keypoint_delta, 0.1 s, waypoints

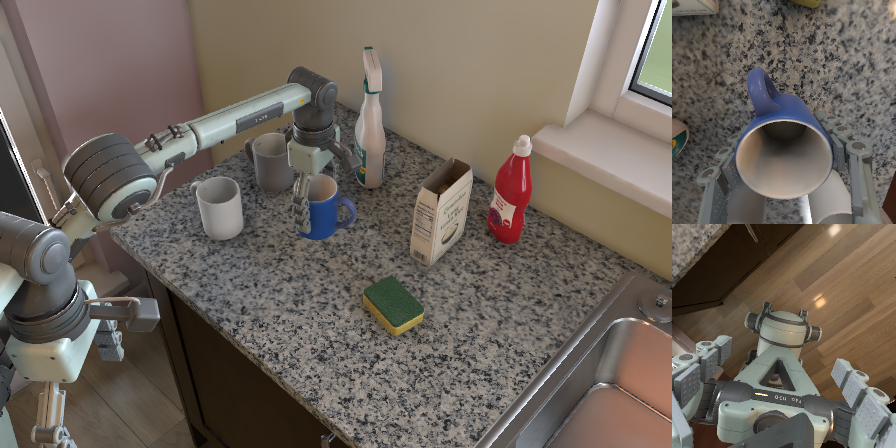R -255 638 380, 0 100 0, -7 0 -100, 116. L -35 809 870, 1 100 0, -50 0 -87, 74. Camera 1781, 0 70 72, 100 0 0

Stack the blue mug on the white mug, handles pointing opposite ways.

R500500500 L501499499502501511492500493
